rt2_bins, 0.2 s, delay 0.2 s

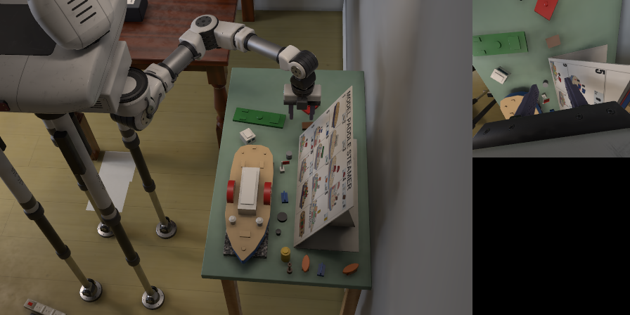R 727 133 153, 0 -1 -100, 100 1 0, 52. Base. Camera 736 -1012 1528, -12 57 -81, 99 10 -7

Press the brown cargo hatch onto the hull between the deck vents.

0 132 143 96 129 127 131 135 128 128 128
